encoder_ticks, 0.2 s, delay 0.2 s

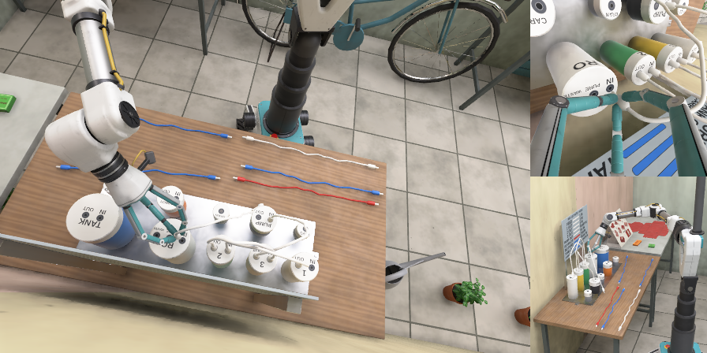R joints 106 74 -111 87 117 -50 -34, 667 -465 224, 47 41 -78, 63 46 63, 8, tips 0 -8 197, 11 6 198, -10 3 198. Torso joints 368. Base. Camera 808 -358 909, -36 17 -92, 13 98 13
3256,2886,788,3039,3380,1474,1659,8,0,-8,197,11,6,198,-10,3,198,368,0,0,2048

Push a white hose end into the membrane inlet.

3238,2876,789,3032,3384,1494,1652,6,0,-7,197,-11,1,189,11,1,190,368,0,0,2048
